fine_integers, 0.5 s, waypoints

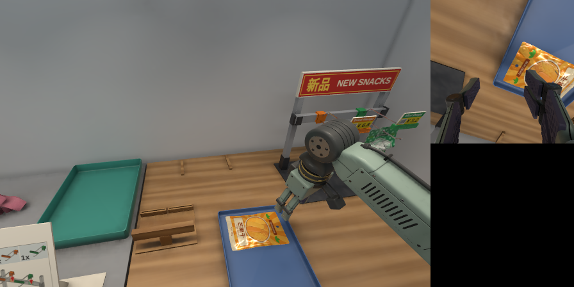R 637 -145 910, 20 4 -98, -61 79 -9, 68. Base. Head 9 33. Camera 244 13 1350, 83 12 -55, 15 -99 0
63717,-14542,91013,-9625,27766,-429,6802,0,0,0,1496,5807

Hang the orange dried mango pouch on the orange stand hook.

61330,-5138,89291,-4346,31112,190,6800,-3,6,0,1523,5802
